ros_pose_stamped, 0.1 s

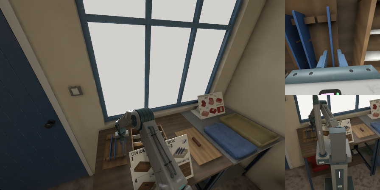R 578 302 856, 0 0 -100, 17 -99 0, 27. Base. Camera 15 147 1632, 88 -3 -47, -3 -100 0
pose: {position: {x: 0.5782, y: 0.3016, z: 0.8559}, orientation: {x: 0.996, y: 0.086, z: -0.001, w: 0.000}}
gripper: {position: 0.0273}
base: {forward: 0.0000, left: 0.0000, turn_left: 0.000}

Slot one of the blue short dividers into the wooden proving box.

pose: {position: {x: 0.5782, y: 0.3013, z: 0.8448}, orientation: {x: 0.996, y: 0.087, z: -0.001, w: 0.000}}
base: {forward: -0.0003, left: 0.0000, turn_left: 0.000}
